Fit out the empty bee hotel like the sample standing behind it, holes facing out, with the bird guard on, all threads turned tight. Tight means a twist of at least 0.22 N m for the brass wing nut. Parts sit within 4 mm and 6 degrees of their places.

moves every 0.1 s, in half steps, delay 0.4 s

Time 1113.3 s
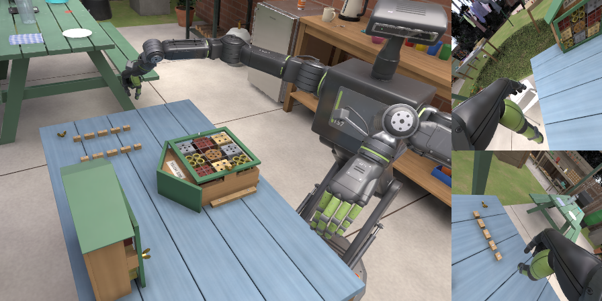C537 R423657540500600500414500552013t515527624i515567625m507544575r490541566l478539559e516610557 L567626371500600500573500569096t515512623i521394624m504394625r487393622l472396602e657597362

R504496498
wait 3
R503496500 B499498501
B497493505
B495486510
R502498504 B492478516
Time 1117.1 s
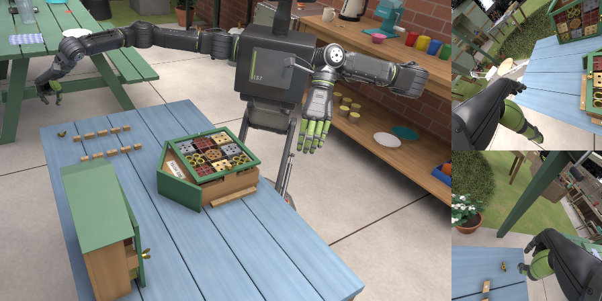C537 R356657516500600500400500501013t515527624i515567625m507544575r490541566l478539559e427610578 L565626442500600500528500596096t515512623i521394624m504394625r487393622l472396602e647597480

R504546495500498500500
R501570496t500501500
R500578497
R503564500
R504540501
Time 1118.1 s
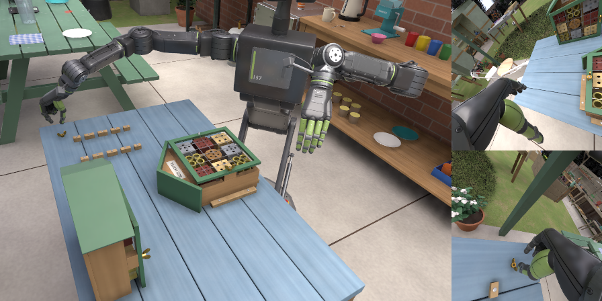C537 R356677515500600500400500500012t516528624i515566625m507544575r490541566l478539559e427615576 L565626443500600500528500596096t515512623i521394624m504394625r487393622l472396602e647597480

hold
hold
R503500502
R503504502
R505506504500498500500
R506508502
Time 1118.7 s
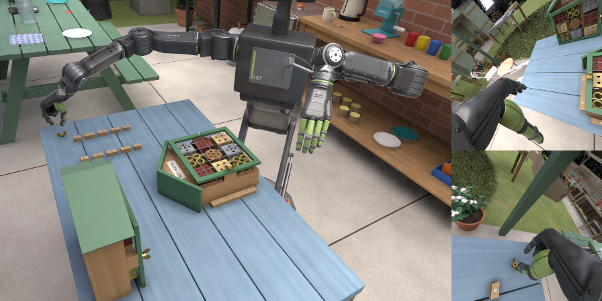C537 R356678515500600500400500500012t516528624i515566625m507544575r490541566l478539559e427615575 L565626443500600500528500596096t515512623i521394624m504394625r487393622l472396602e647597480

R506508502
R504506501
R503506502
R505508504
R506508502
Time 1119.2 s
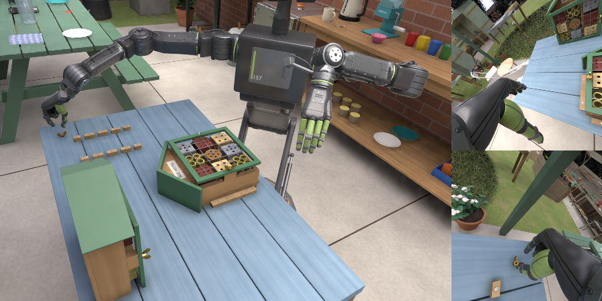C537 R356680516500600500400500500012t516528624i515566625m507544575r490541566l478539559e427616576 L565626443500600500528500596096t515512623i521394624m504394625r487393622l472396602e647597480

R506508502
R506506502499498502500
R505506504
R503506502
R502508501
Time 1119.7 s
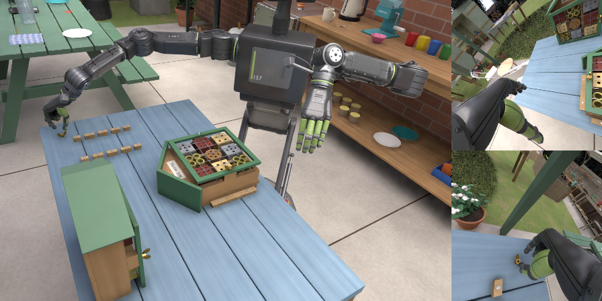C537 R357683516500600500400500499012t516528624i515566625m507544575r490541566l478539559e427617576 L565626443500600500528500596096t515512623i521394624m504394625r487393622l472396602e647597480

R503508500
R502508501
R502508501
R503508502
R504508501
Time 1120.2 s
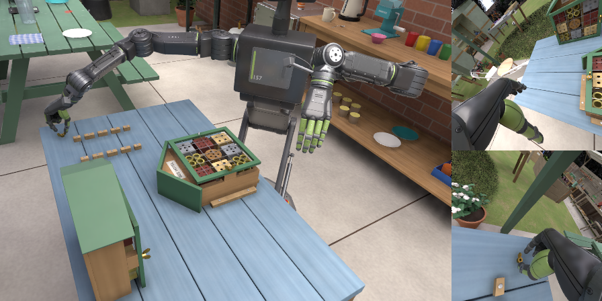C537 R357686516500600500400500498012t516528624i515566625m507544575r490541566l478539559e427617576 L565626443500600500528500596096t515512623i521394624m504394625r487393622l472396602e647597480

R502508501
R502508501
R503506500
R503506500
R502506501
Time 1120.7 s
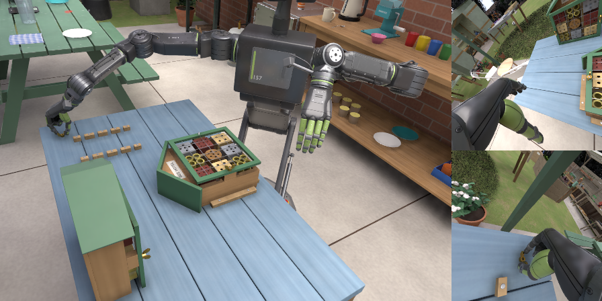C537 R358689516500600500400500499012t516528624i515566625m507544575r490541566l478539559e427618575 L565626443500600500528500596096t515512623i521394624m504394625r487393622l472396602e647597480

R502496501
R503496502t499500500
hold
hold
hold
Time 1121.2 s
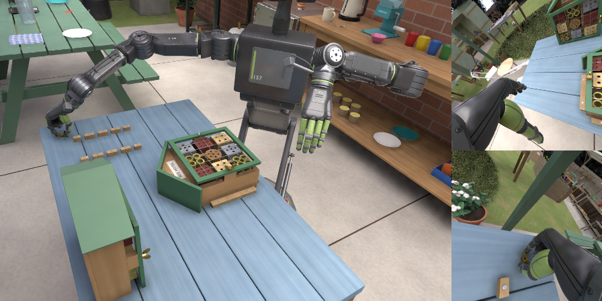C537 R357691516499600500400499498012t516528624i515566625m507544575r490541566l478539559e427619575 L565626443500600500528500596096t515512623i521394624m504394625r487393622l472396602e647597480

hold
Rt500502500i500498500
Rt500505500i500495500
hold
R502498501t500505500i501495500
R502500501t500505500i501495500
Ri501495500
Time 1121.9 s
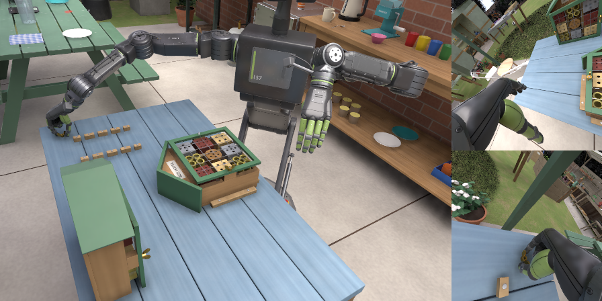C537 R358691516500600500400500499011t515528624i515565625m507544575r490541566l478539559e427619575 L565626443500600500528500596096t515512623i521394624m504394625r487393622l472396602e647597480

Rt500501499i500498499
Rt501505498i501494498m500500499r500500499
Rt501509497i501491497m500500497r500500497l501500497
hold
R504500501m500500497r500500497
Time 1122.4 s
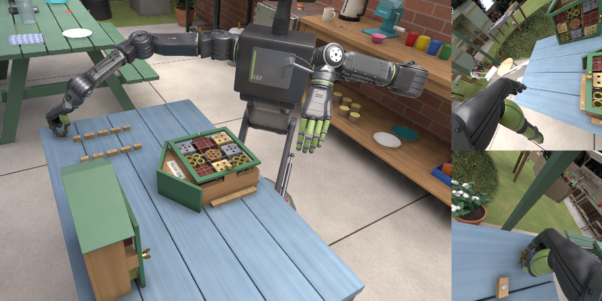C537 R357691516499600500400499499003t515534625i516560626m507544575r490541566l478539559e427619575 L565626443500600500528500596096t515512623i521394624m504394625r487393622l472396602e647597480

Rm500500497r500500497l501501498
Rm500500497l501501498
Rm500500497r500500497l500500498
R504498501m500500497r500500497l500500498
R504494501
R503486502t501506498m500500497r500501497l500501498
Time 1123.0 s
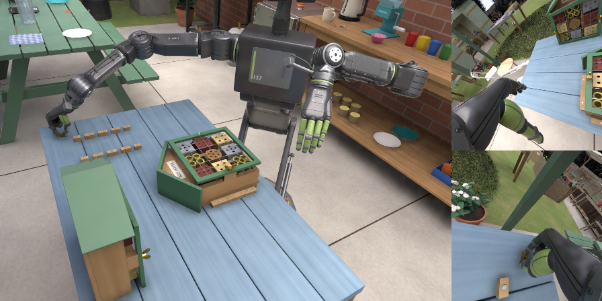C537 R357691516499600500400499499001t515535624i516559626m507544570r490541562l479540556e427619575 L565626443500600500528500596096t515512623i521394624m504394625r487393622l472396602e647597480

R502478501t501504499i501495498m500500497
R502460501t501503499i501496498m500500499r499502499l500501500
R502438501i501496499m500500501r499501501l500500501
R503410502r499500502l500500502
R507384500500498500500i500496499m499500502
R527378498500488500500
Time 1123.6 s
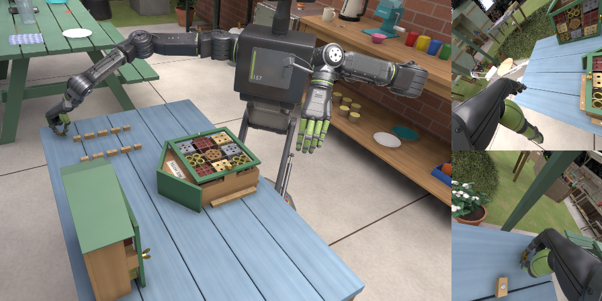C537 R357689516500600500400500499002t515534624i516558625m507544565r491541558l479541552e427619575 L565626443500600500528500596096t515512623i521394624m504394625r487393622l472396602e647597480

R552384494500476500500
R581414489500462500500t501506498i501494498
R608450484501448498500t501507498m500500499
R625478481501440498500t501508498i501493498m500500498r500501499l500500499
R630492481500438500500t501508498i501492498m500500497r500501498l500500498
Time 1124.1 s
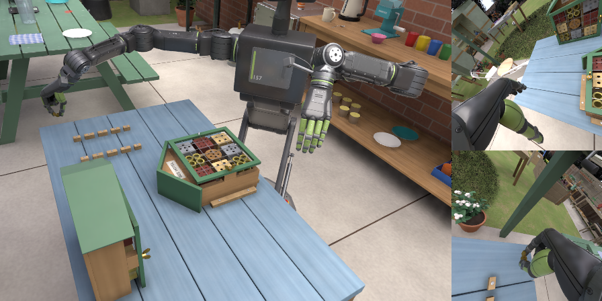C537 R358668516499600500400499497002t515534624i516559625m506544567r490542559l478541554e427614581 L565626443500600500528500596096t515512623i521394624m504394625r487393622l472396602e647597480

R633500480500436500500r500501497l500501498
R633500478500436497500m500501498
R633500478500438497500m500501498l500501499
R631500479500438497500
R634500479501436498500
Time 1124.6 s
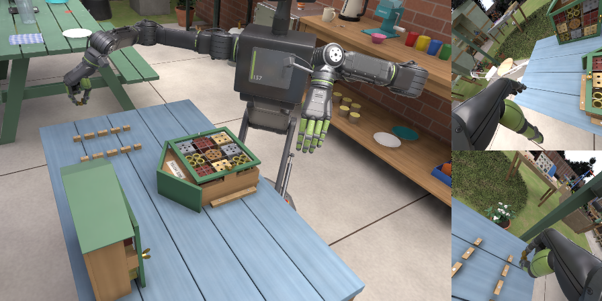C537 R387652511499600500413499451002t515535624i516559625m506544566r490542559l478541553e429614597 L565626443500600500528500596096t515512623i521394624m504394625r487393622l472396602e647597480

R634500479501436498500
R634500479500436497500
R634500479500436497500
R634500479500438497500
R634500479500438497500
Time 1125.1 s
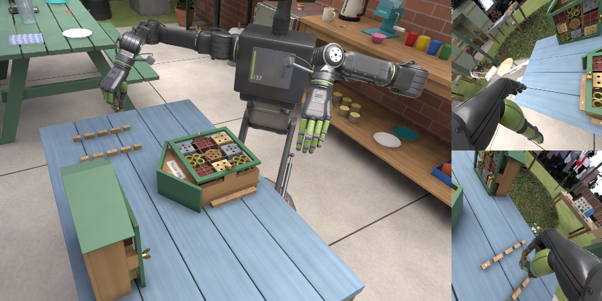C537 R422652505499600500454500411002t515535624i516558625m506545563r490543557l478542551e431615602 L565626443500600500528500596096t515512623i521394624m504394625r487393622l472396602e647597480

R634500479500436500500e490484437 Le500502500
R633498478500436500500e491476426
R620496481498444499500
R608500487500450497500
R583498490501462498500
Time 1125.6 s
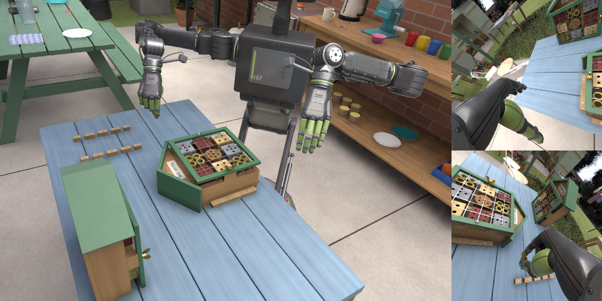C537 R456652500500600500510500401002t515535624i516558625m506545563r490543557l478542551e429614594 L565626443500600500528500596096t515512623i521394624m504394625r487393622l472396602e647597480

R556498492501474498500
R534498495498484499500t500507498r500501499l501500499
R521498499498490499500t500504499i501496498m500499501l501500500
R513498500i501497499m500499502r500499501l501499501
R507498500500498500500t500503499m500499503r500499503l501499503
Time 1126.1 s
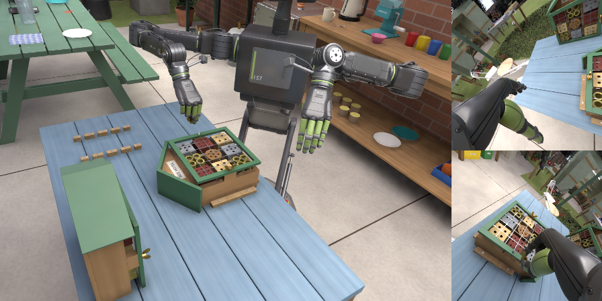C537 R486652495500600501556500417002t515535624i516558625m506545563r490543557l478542551e428609575 L565626442500600500528500596096t515512623i521394624m504394625r487393622l472396602e647597480

R504498501500498500500m500499503r500499503
R504498501m500500503r500499502
hold
hold
hold
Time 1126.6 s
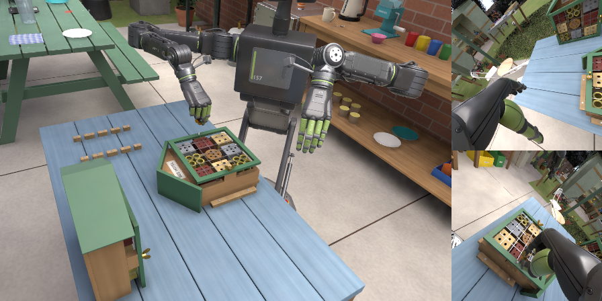C537 R491652494500600500563500423002t515535624i516559625m506544564r490542557l478541552e428608570 L565626443500600500528500596096t515512623i521394624m504394625r487393622l472396602e647597480

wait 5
R500498503
hold
hold
hold
Rt502503500i500496499r500500501l500499501
hold
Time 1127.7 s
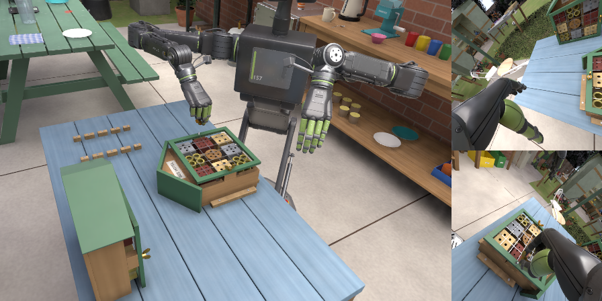C537 R491652494500600500564500423002t515534624i516559625m506544568r490541560l479541554e428608570 L565626442500600500528500596096t515512623i521394624m504394625r487393622l472396602e647597480

hold
hold
R502502501t500504499
R497514500498500499500
R496524499496500499500
R497524500
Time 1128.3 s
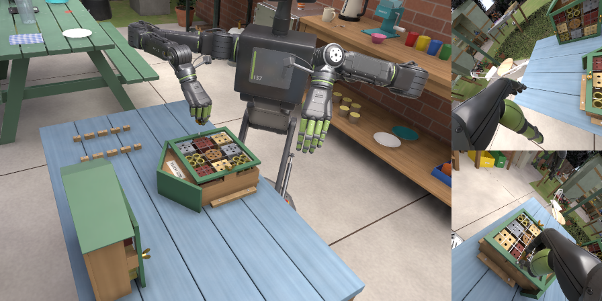C537 R491652494500600500564500423002t516534625i516558625m506544568r490541561l478540555e428608570 L565626442500600500528500596096t515512623i521394624m504394625r487393622l472396602e647597480

R499518502
R499510502
R502506501
hold
R502500501
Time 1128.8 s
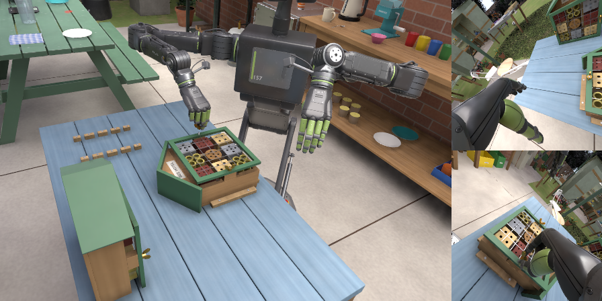C537 R491657493501600499564498423002t516534625i516558625m506544568r490541561l478540555e428610571 L565626443500600500528500596096t515512623i521394624m504394625r487393622l472396602e647597480

R502500501
hold
hold
hold
hold
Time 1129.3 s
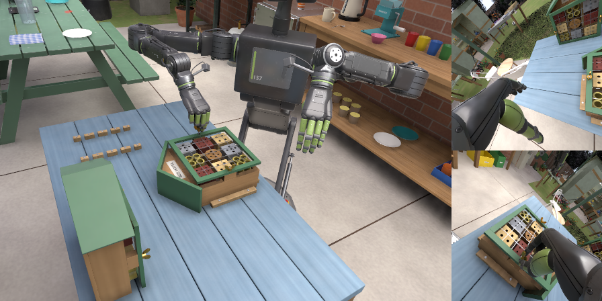C537 R491659493501600498564498423002t516534625i516558625m506544568r490541561l478540555e428611571 L565626442500600500528500596096t515512623i521394624m504394625r487393622l472396602e647597480

R502496501502500504500
R503496500505500506500
R503496500507498508500t499504499e504486478
R504496501507498508500
R504498501504500505500
hold
R500498503500500503500
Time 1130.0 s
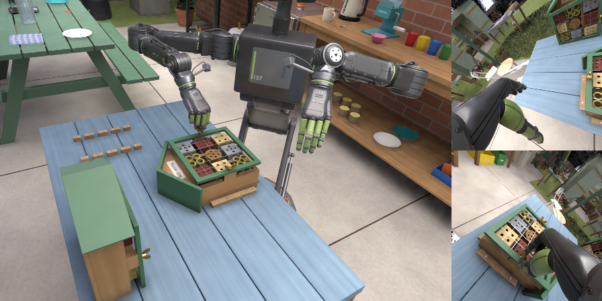C537 R491659493499600500564501423002t516534625i516558625m506544568r490541561l478540555e428610569 L565626443500600500528500596096t515512623i521394624m504394625r487393622l472396602e647597480

hold
R502498501
hold
hold
hold
